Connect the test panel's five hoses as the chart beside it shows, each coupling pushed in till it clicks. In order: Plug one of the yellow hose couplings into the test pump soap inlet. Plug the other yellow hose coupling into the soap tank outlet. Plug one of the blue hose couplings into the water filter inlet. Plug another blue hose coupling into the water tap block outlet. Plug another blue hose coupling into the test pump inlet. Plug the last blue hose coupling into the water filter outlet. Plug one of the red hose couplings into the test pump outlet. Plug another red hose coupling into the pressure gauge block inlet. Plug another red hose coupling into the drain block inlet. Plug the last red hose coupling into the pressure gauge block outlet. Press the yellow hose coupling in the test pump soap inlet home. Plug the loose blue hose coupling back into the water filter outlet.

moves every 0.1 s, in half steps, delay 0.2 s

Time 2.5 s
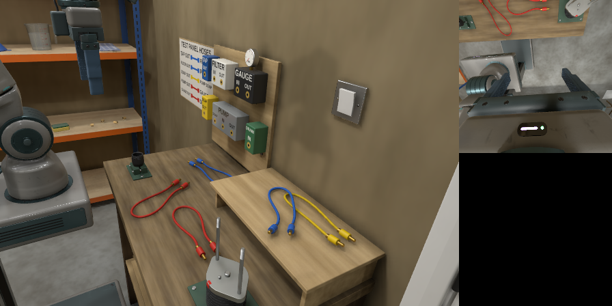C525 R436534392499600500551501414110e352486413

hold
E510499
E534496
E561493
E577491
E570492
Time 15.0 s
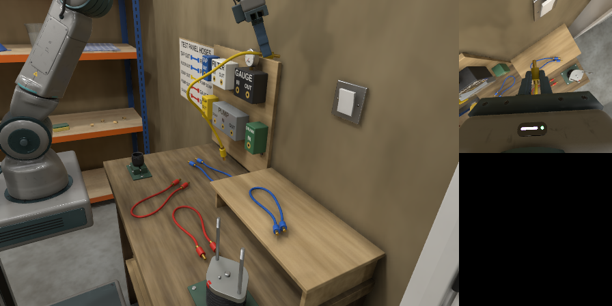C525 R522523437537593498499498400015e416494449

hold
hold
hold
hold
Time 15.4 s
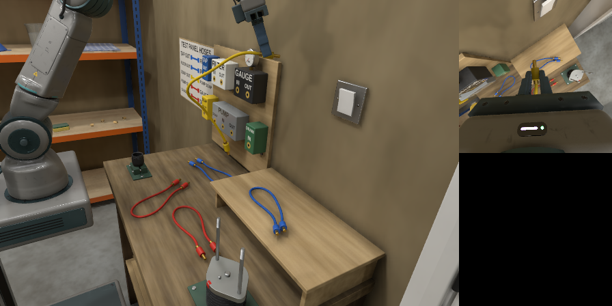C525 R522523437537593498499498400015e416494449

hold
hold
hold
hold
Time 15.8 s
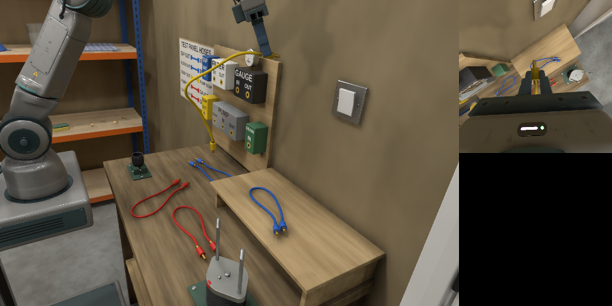C525 R522523437537593498499498400015e416494449

hold
hold
hold
hold
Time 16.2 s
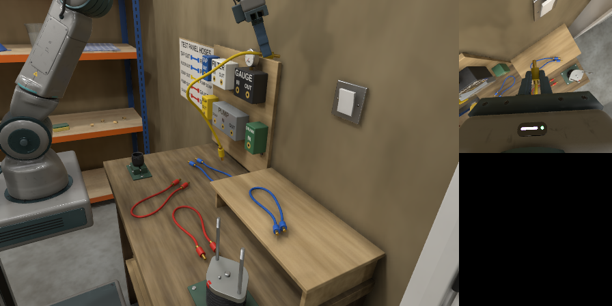C525 R522523437537593498499498400015e416494449

R484524517502498501500
R468550534502494501500
R457564547500492500500
R452570552500490500500
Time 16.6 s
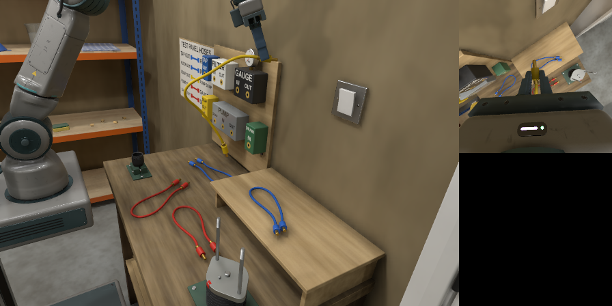C525 R520527439537593499501499400015e414493449

R452574553500490500500
R452576553500490500500
R452576553502490501500
R452576552502490501500
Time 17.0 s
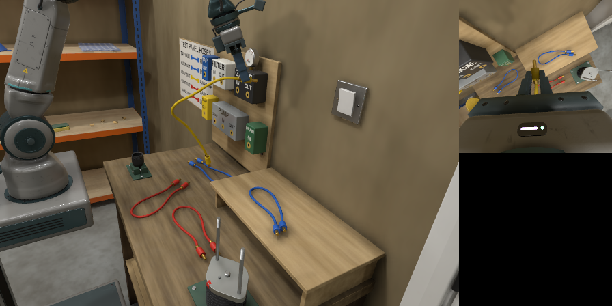C525 R510543451538593502508499400015e401487450

R452574553500490500500
R452574553500490500500
R452574553502490501500
R452576553502490501500
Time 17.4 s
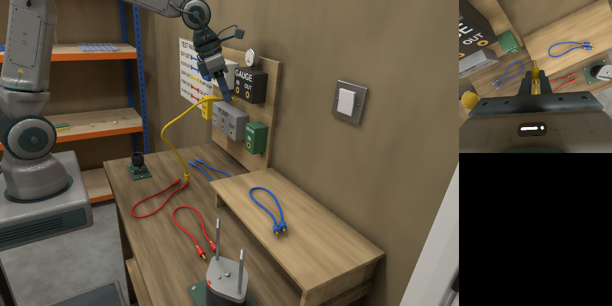C525 R499560462538592505515499401015e393485448

R452576553500490500500
R452576553500490500500
R452576553502490501500
R452576553503490499500
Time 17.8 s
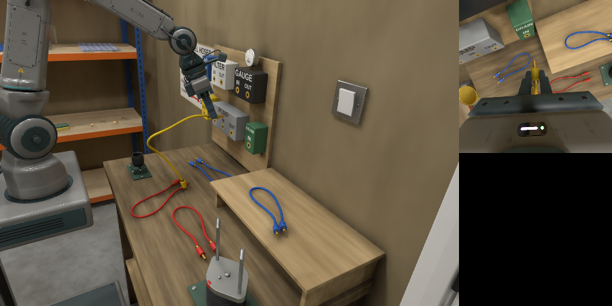C525 R489577474537592508523499403015e390484448

R452576553501490498500
R451574555500490500500
R452572558502490501500
R452568562503488499500
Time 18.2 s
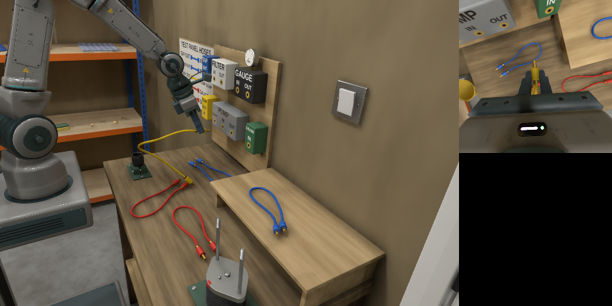C525 R478593486538592512530500405015e391485453

R455554572501488498500
R458538584501488498500
R465514594501488498500
R474492598503490499500
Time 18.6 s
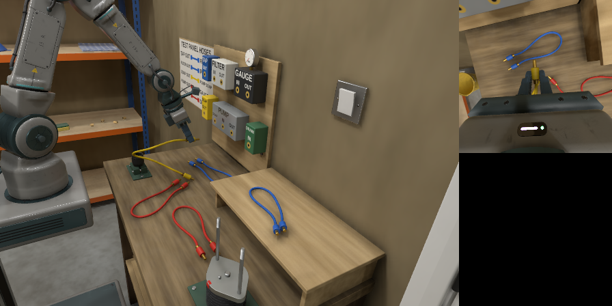C525 R468607501537592515538500407015e393488463

R481476598503490499500e474512541
R491472594501490498500e479514539
R509478576
R530488552500496500500
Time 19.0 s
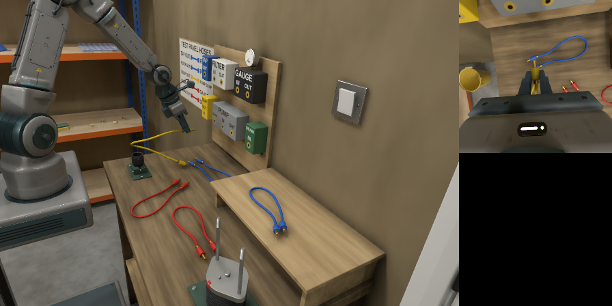C525 R464605522537591519545500411015e389491473

R539496531
R536498522
R521498511
hold
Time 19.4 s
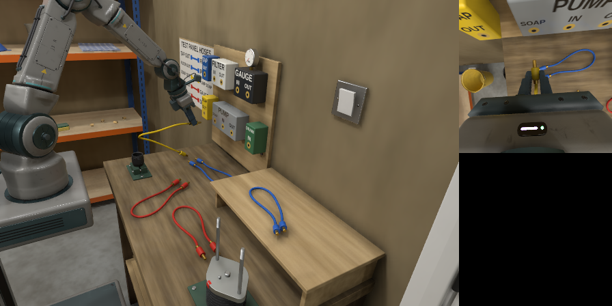C525 R470603533537591520548500412015e391495479

hold
R500500500
hold
hold
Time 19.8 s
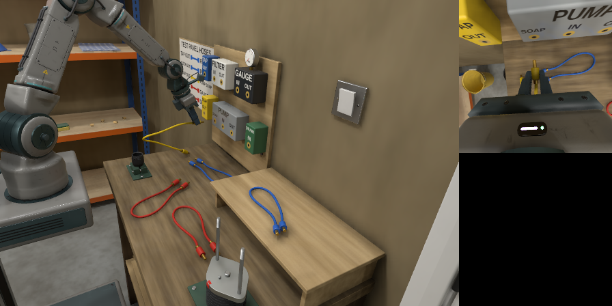C525 R472603534537591520548500412015e393496480

R517500507501500498500
R532502516
R540504519501502498500
R539504516503502497500
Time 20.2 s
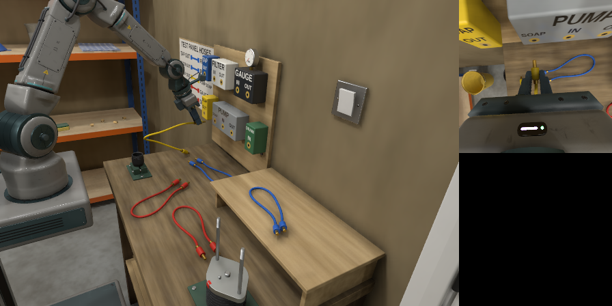C525 R474603535538590520548500412015e394497481

R531502515
R527500513
R523500512
R523498512
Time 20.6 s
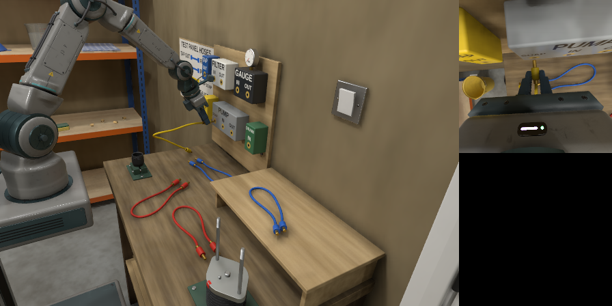C525 R482604539539590521547500412015e399500484

R525498513
hold
hold
R525498513
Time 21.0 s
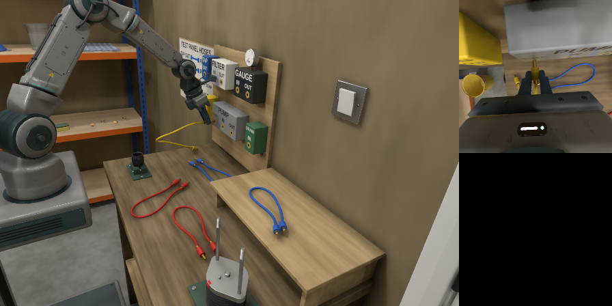C525 R482604539536591519547500412015e401502486

hold
R519500510
R511500505
R502498501
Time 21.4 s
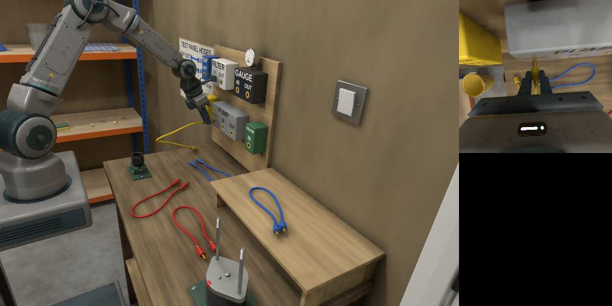C525 R482604539536591519547500412015e401502486

R493498495
R482498490
R475500487
R480500490
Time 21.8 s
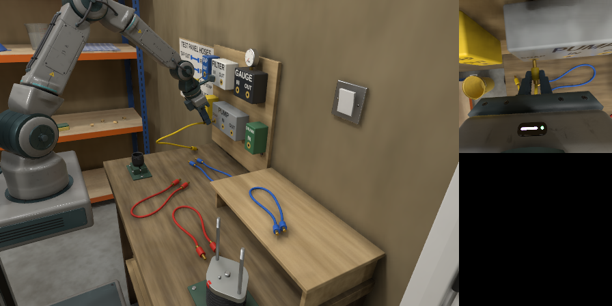C525 R482604538539590521547500412015e399501485

hold
hold
hold
R507498505499500502500
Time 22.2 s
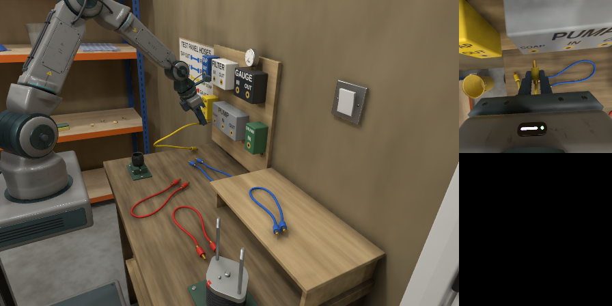C525 R478604537539590521547500412015e397499483

R516496509498500504500
R520498510
R520498510
R518500508
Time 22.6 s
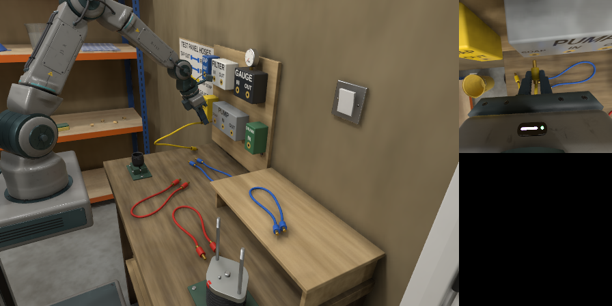C525 R480603538538590520547500412015e398500484

R515500506
R510498506
hold
R505500504
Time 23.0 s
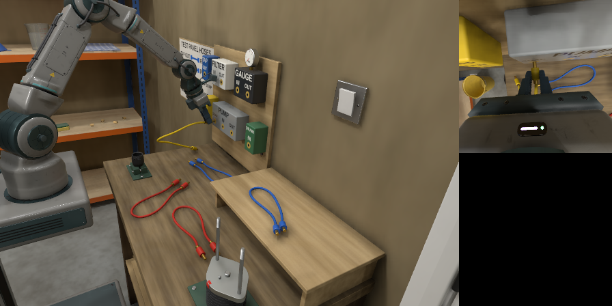C525 R483603539537591520547500412015e401502485

hold
hold
R512500507
R519500512
R521500513
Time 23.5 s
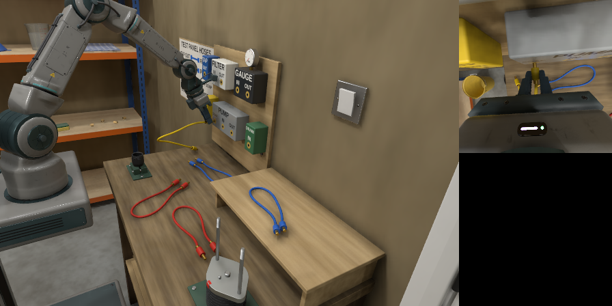C525 R484603539537591520547500412015e401502485

R521500513
hold
R510500506
R497500501
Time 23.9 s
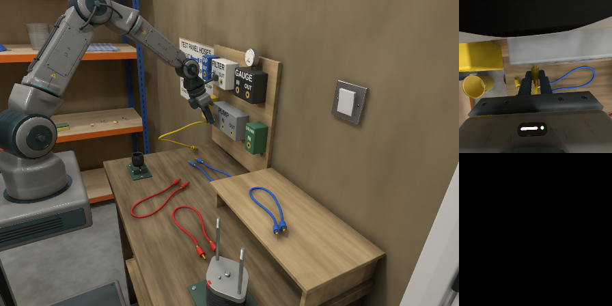C525 R486603540536591519547500412015e403503487

R487500495
R485500494
hold
R490498494
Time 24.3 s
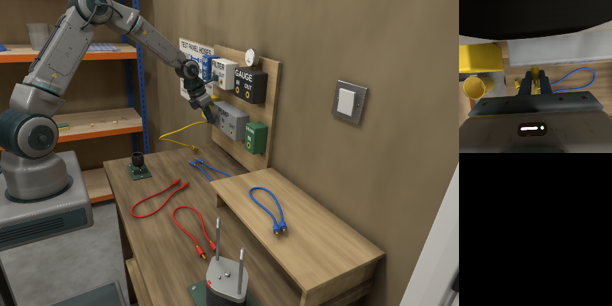C525 R486603540538590521547500412015e402502486

hold
R490498494497500501518
hold
hold
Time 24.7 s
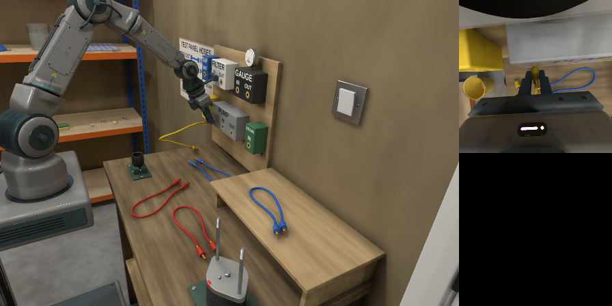C525 R485603540538590521547500412015e402502485

hold
hold
R494498498
R498496499
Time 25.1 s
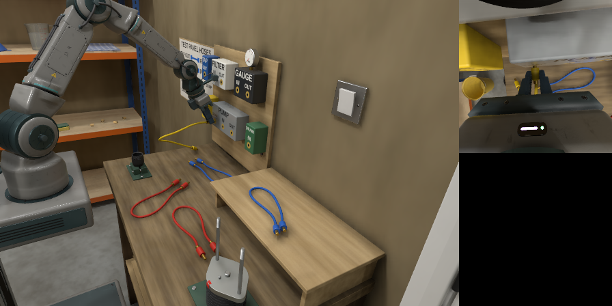C525 R485603540538590520547500412027e401502486

R489474495
R473450493496496498500
R451450514481484494500
R435470540463472489500
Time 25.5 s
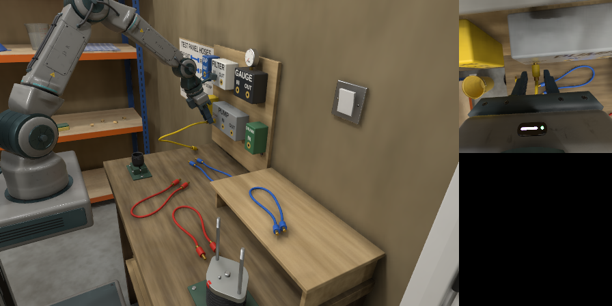C525 R483601539538590520547500412033e399501484

R434512555448464485500
R441550553442458484500
R450578546437456489500
R456592538438458493500e471590594
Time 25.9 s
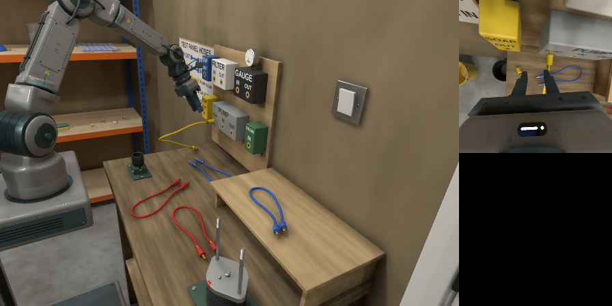C525 R471595546542591505562476425033e388501490

R463598532441462495500e476596588
R467592527444466498500
R474574520454472500500
R481554514469480502500
